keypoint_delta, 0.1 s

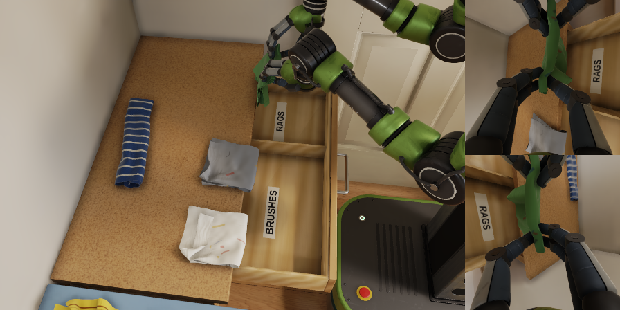R 82 822 900, -71 65 -26, -70 -71 10, 0, tips 0 -16 144, 12 0 146, -12 0 145. L 71 822 807, -54 61 57, 70 71 -10, 0, tips 0 9 147, 12 -7 148, -12 -7 148. Base. Camera 1697, -2 82 57, 100 3 0

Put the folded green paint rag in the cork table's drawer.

R521509498504504499504504499t500518492i500486492m500487493 L521509495502503499502504499t500475486i500520490m500520490
